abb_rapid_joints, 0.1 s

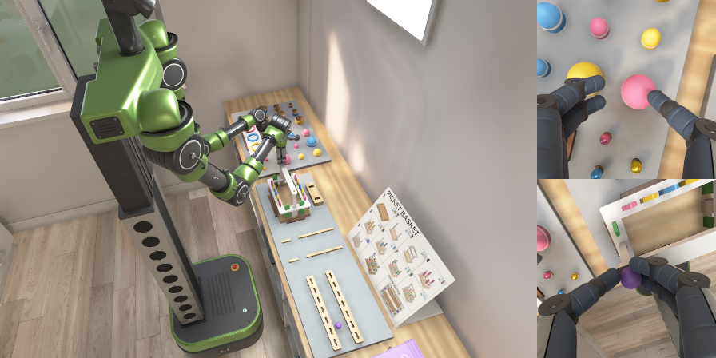R joints -43 23 84 19 -77 148, 476 180 972, -3 -9 -100, -25 -96 9, 14, tips 0 -14 143, 12 11 145, -12 22 147. L joints 27 0 92 40 -82 57, 530 367 867, 45 18 -87, 16 -98 -12, 43, tips 0 31 145, 12 -30 146, -12 -29 146. Torso joints 732. Base. Camera 178 -983 2070, 13 69 -71, 96 -26 -7
T_ROB_R: MoveAbsJ [-42.6,22.6,83.6,18.6,-76.6,147.8], vmax, fine, tool0;
T_ROB_R: g_MoveTo 13.8;
T_ROB_R: Set_thumb [0.0,-14.4,143.2];
T_ROB_R: Set_index [11.5,11.3,144.7];
T_ROB_R: Set_middle [-11.5,21.7,147.1];
T_ROB_L: MoveAbsJ [27.3,-0.4,92.3,40.2,-81.5,57.4], vmax, fine, tool0;
T_ROB_L: g_MoveTo 43.4;
T_ROB_L: Set_thumb [0.0,30.9,145.3];
T_ROB_L: Set_index [11.5,-30.0,146.3];
T_ROB_L: Set_middle [-11.5,-29.3,146.1];
Set_torso [732.2];
Set_base [0.0,0.0,0.0];

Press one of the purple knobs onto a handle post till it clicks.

T_ROB_R: MoveAbsJ [-42.9,22.3,86.5,18.1,-78.3,147.7], vmax, fine, tool0;
T_ROB_R: g_MoveTo 36.5;
T_ROB_R: Set_thumb [0.0,-26.8,144.8];
T_ROB_R: Set_index [11.5,25.7,146.3];
T_ROB_R: Set_middle [-11.5,29.0,146.4];
T_ROB_L: g_MoveTo 43.7;
T_ROB_L: Set_thumb [0.0,31.2,145.0];
T_ROB_L: Set_index [11.5,-30.4,146.3];
T_ROB_L: Set_middle [-11.5,-29.4,146.1];
Set_base [0.1,0.1,0.0];
